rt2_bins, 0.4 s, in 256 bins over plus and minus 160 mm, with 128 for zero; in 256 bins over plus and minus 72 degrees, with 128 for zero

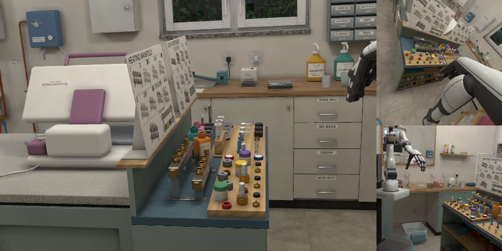R 447 -197 1196, 0 0 -100, 100 0 0, 136, tips 21 -16 175, 30 148 177, 6 149 178, -18 150 173, -40 147 146. Base. Camera -160 829 1435, 79 -56 -25, -59 -81 -5

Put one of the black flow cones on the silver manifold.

0 128 127 128 128 128 128 0 128 128 128 128 128 128 128 128 128 128 128 128 128 128 128 163 82 137
